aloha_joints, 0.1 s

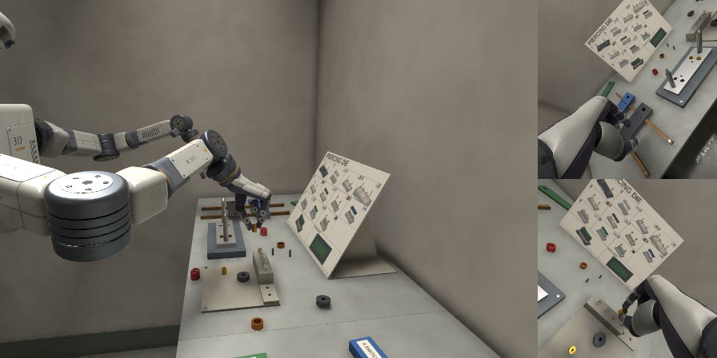R joints 78 40 -75 100 49 -76 58, 635 -154 923, 5 0 -100, 100 3 5, 1, tips 15 35 123, 16 57 124, 7 45 63, -10 43 55, -22 42 51. L joints 58 63 -44 94 80 -71 -6, 593 359 943, 0 0 -100, -88 47 0, 11, tips 15 -28 124, 15 -66 125, 6 -43 74, -10 -40 66, -21 -39 59. Torso joints 621. Base. Camera 431 -903 1209, 30 93 -22, 95 -31 0
[1.018, 1.103, -0.767, 1.634, 1.402, -1.237, -0.097, 0.12, 0.015, -0.028, 0.124, 0.015, -0.066, 0.125, 0.006, -0.043, 0.074, -0.010, -0.040, 0.066, -0.021, -0.039, 0.059, 1.354, 0.704, -1.304, 1.745, 0.853, -1.330, 1.005, 0.01, 0.015, 0.035, 0.123, 0.016, 0.057, 0.124, 0.007, 0.045, 0.063, -0.010, 0.043, 0.055, -0.022, 0.042, 0.051, 0.621, 0.000, 0.000, 0.000]

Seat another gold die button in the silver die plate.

[1.019, 1.107, -0.774, 1.634, 1.406, -1.229, -0.098, 0.12, 0.015, -0.028, 0.124, 0.015, -0.065, 0.125, 0.006, -0.043, 0.074, -0.010, -0.040, 0.066, -0.021, -0.039, 0.059, 1.358, 0.555, -1.317, 1.708, 0.800, -1.399, 1.090, 0.00, 0.016, 0.041, 0.122, 0.017, 0.053, 0.123, 0.007, 0.045, 0.063, -0.010, 0.044, 0.055, -0.022, 0.042, 0.051, 0.622, 0.000, 0.000, 0.000]
